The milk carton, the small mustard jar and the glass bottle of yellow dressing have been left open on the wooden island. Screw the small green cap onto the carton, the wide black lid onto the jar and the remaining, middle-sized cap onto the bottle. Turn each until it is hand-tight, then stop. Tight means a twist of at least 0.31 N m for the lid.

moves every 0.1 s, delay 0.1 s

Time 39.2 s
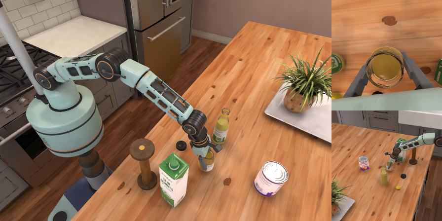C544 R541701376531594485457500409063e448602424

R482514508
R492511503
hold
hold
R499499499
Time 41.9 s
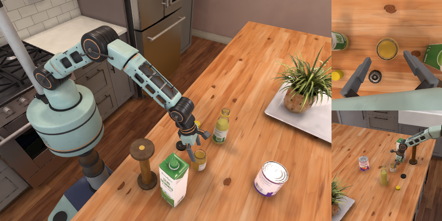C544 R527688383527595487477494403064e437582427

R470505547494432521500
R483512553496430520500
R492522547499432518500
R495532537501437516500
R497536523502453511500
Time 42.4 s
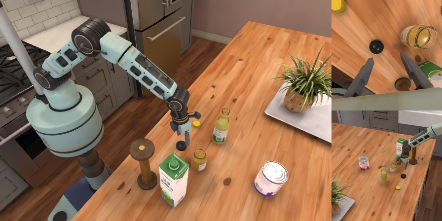C544 R517692400508600497564492423063e437583425

R498533512502469507500
R498522503
hold
hold
hold
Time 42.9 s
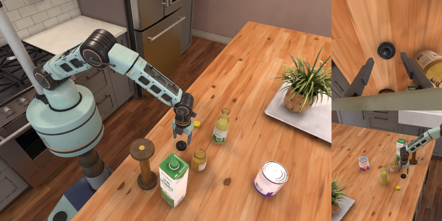C544 R517702404500600500587500450063e440589423

R500499500500500500500
hold
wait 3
R499509500
R499518500
R499526500
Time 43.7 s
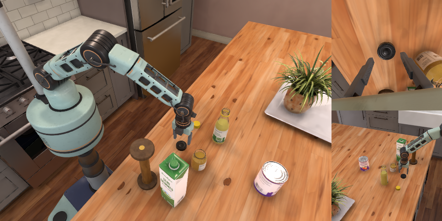C544 R517703404500600500587500450063e441590423

R499528500
R499524500
R499517500
R499510501
hold
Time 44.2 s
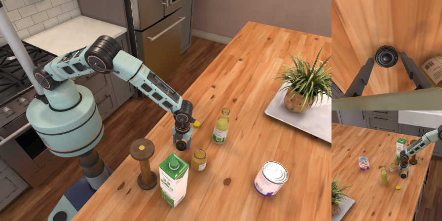C544 R517712404500600500587500450063e443595422

R500501500
R500500500500500500460
R500500500500500500460
R500500500500500500460
hold
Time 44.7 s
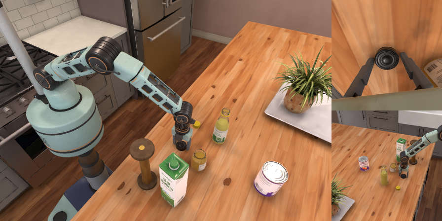C544 R517713405500600500587500450062e444595422

hold
R499499499500500500490
R500499500500500500490
R500499500500500500490
hold
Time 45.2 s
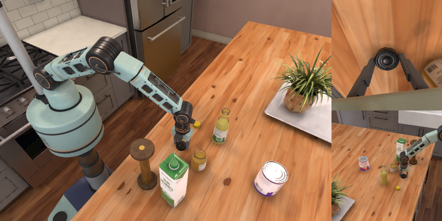C544 R517713405500600500587500450054e444596422

hold
hold
R500500500
hold
hold
hold
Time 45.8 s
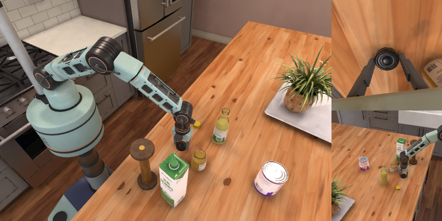C544 R517713405500600500587500450054e444596422

hold
R499489501
R500476500500498500500
R500456500500487500500
R501440497500472500500
R506430490500453500500
R513429481500439500500
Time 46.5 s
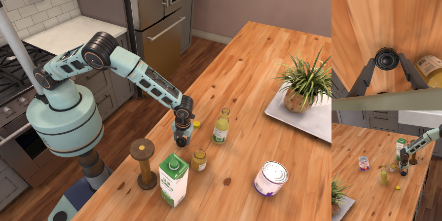C544 R517700404500600500594500465054e438588421

R524443467500433500500
R532461457500435500500
R531480457500451500500
R525492464500469500500
R515498478500485500500
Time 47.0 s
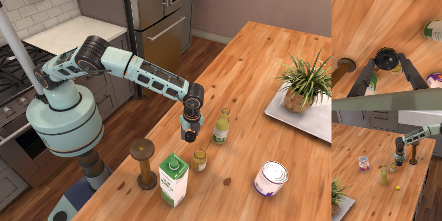C544 R527682391500600500590500543054e439596413

hold
R503500496
hold
hold
hold
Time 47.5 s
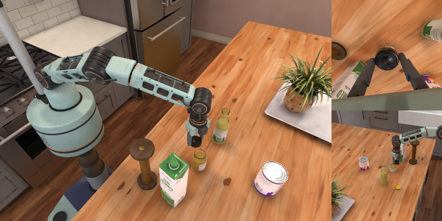C544 R529681387500600500586500551054e441600412

R500500501
R501500502
hold
hold
R500500501
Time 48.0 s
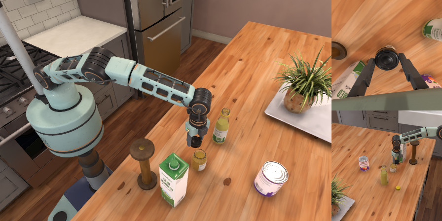C544 R529681387500600500586500551054e441600412

hold
R499499499
R499499499
hold
hold
R500499499
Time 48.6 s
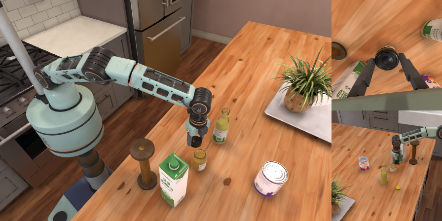C544 R529681387500600500586500551054e441600412

hold
hold
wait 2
R504504492
R509508484
R514513477
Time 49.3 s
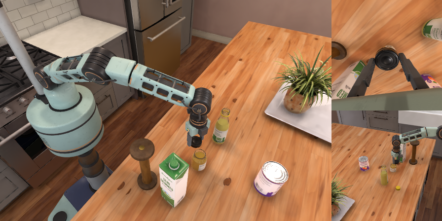C544 R530682386500600500586500551054e442603412

R515516476
R511516482
R506515489
R502514495
R501514497
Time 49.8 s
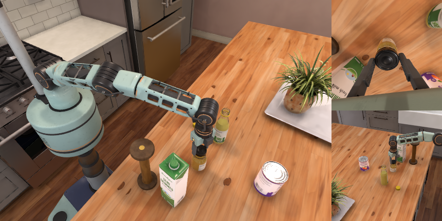C544 R535688379500600500586500551054e447616412

R500513499
R500513500
R499511500
hold
R501510500
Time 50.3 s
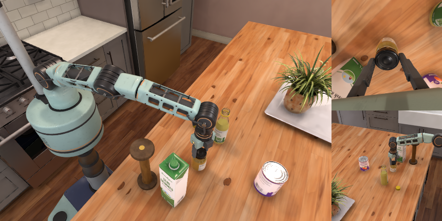C544 R534690378500600500586500551054e448618412

hold
hold
hold
R500507500500511500500
R500509500501523500500
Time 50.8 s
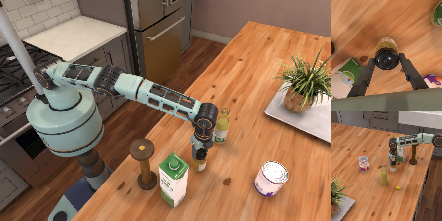C544 R535692378500600499586500551054e447618412

R501511501501540500500
R500513500501554501500
R500512499501565500500
R500512499501571500500
R500512499501574500500
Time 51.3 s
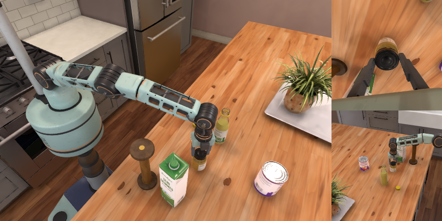C544 R535692379501600499600499493054e448618413

R500512499501575500500
R500512498501576500500
R500512499501576500500e503505502
R500512498500576500500e502504501
R499512498501577500500
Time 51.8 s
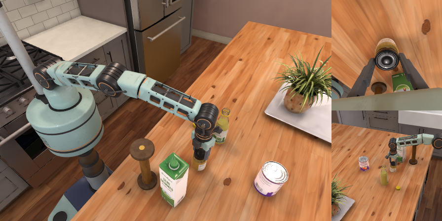C544 R535692379501600499556499417054e449618415

R499512498501577500500
R499512498501577500500
R499512499501576500500
R499513499501576501500
R499516499501576500500
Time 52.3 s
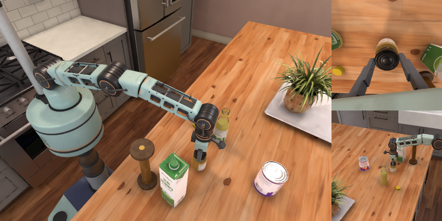C544 R535692378501600499458500409054e450618417

R498520499501576500500
R498524499501576500500
R499528500501577500500
R498530500501577500500
R498532500501576500500
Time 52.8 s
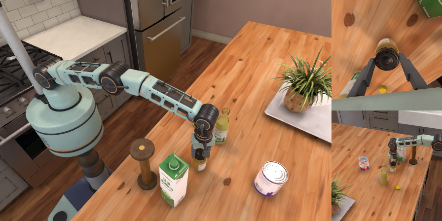C544 R535693378501600499400501498054e452618419

R499532500501570501500
R499532500501564501500
R499532500501554502500
R499532500501546502500
R499532500501537502500
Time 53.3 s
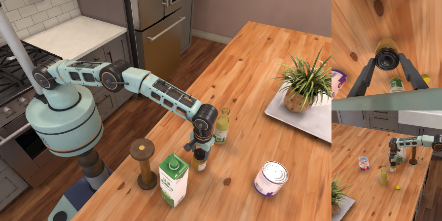C544 R535693378502600499435502576054e453618422

R499531500501531502500
R500531500501524502500
R500531500501519502500
R500531500501512502500
hold
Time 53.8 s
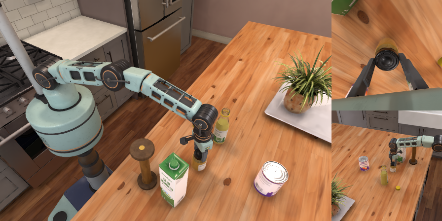C544 R535693378502600499465501594054e453618422

R499531499
hold
hold
hold
R499520500
R499511500500501502500
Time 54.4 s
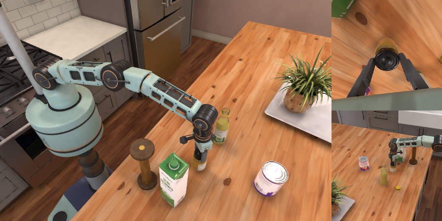C544 R535693378502600500468501595054e453618423

R499505500
R498501500500500502511
R498500500
hold
hold
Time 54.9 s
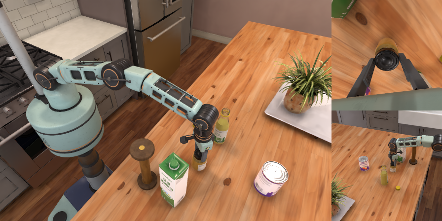C544 R535693379501600500468500595061e453616423

hold
hold
hold
R500490500
R500478500500498500500
R503458503500488498500
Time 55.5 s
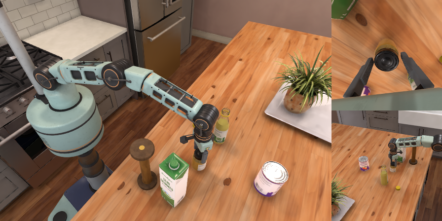C544 R534692379500600500468500595065e453616423

R505445507499475497500
R510441514497457495500
R513445519495442493500
R517453525494432493500
R519459528492428493500
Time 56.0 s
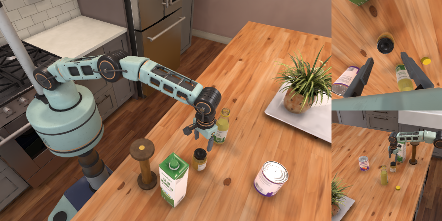C544 R538672383506600498429506570065e449603426

R521465532490427493500e490471511
R523468535488427493500e491474511
R524471537485427494500e492477511
R525471538484427494500e493482512
R526473539482427494500
